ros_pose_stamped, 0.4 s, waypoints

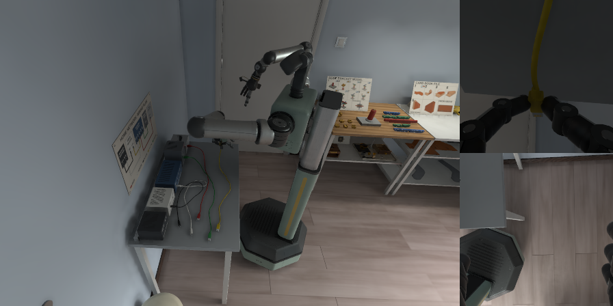R 412 -276 309, 30 13 -95, 43 -90 0, 126, tips 0 -75 145, 23 74 147, 0 74 147, -23 74 147. L 463 0 88, 21 -40 -89, 90 44 2, 9, tips 0 14 144, 23 -83 143, 0 -13 146, -23 -87 141. Base. Camera -70 1124 1016, 29 -72 -63, -91 -41 5
right_pose: {position: {x: 0.4117, y: -0.2761, z: 0.3093}, orientation: {x: -0.963, y: -0.215, z: -0.161, w: 0.034}}
right_gripper: {position: 0.1261}
right_thumb: {thumb_x: 0.0000, thumb_y: -0.0753, thumb_z: 0.1451}
right_index: {index_x: 0.0230, index_y: 0.0736, index_z: 0.1467}
right_middle: {middle_x: 0.0000, middle_y: 0.0736, middle_z: 0.1467}
right_ring: {ring_x: -0.0230, ring_y: 0.0736, ring_z: 0.1467}
left_pose: {position: {x: 0.4631, y: -0.0004, z: 0.0882}, orientation: {x: 0.517, y: 0.823, z: -0.118, w: 0.204}}
left_gripper: {position: 0.0085}
left_thumb: {thumb_x: 0.0000, thumb_y: 0.0136, thumb_z: 0.1444}
left_index: {index_x: 0.0230, index_y: -0.0826, index_z: 0.1433}
left_middle: {middle_x: 0.0000, middle_y: -0.0126, middle_z: 0.1460}
left_ring: {ring_x: -0.0230, ring_y: -0.0871, ring_z: 0.1408}
base: {forward: 0.0000, left: 0.0000, turn_left: 0.000}

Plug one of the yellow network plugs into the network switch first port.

right_pose: {position: {x: 0.4116, y: -0.2765, z: 0.3093}, orientation: {x: -0.962, y: -0.215, z: -0.162, w: 0.033}}
left_pose: {position: {x: 0.5045, y: 0.0590, z: 0.0911}, orientation: {x: 0.388, y: 0.892, z: -0.082, w: 0.218}}
left_gripper: {position: 0.0000}
left_thumb: {thumb_x: 0.0000, thumb_y: -0.0024, thumb_z: 0.1373}
left_index: {index_x: 0.0230, index_y: -0.0806, index_z: 0.1444}
left_middle: {middle_x: 0.0000, middle_y: 0.0120, middle_z: 0.1337}
left_ring: {ring_x: -0.0230, ring_y: -0.0817, ring_z: 0.1439}
base: {forward: 0.0001, left: 0.0000, turn_left: 0.000}
